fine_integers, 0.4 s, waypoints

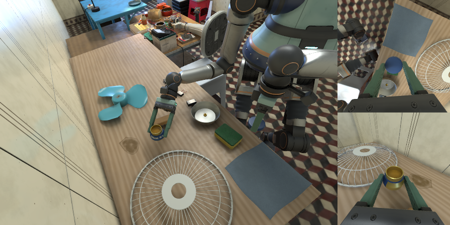R 436 -492 75, 88 -10 -46, -12 -99 -1, 58. L 393 -146 170, -1 0 -100, 95 -32 0, 50. Camera 790 -279 647, -61 -26 -75, -27 96 -11
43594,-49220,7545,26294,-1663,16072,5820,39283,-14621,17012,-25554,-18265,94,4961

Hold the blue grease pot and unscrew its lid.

45109,-64528,7091,23571,-6874,14406,4837,39289,-14611,17012,-25550,-18265,96,3964
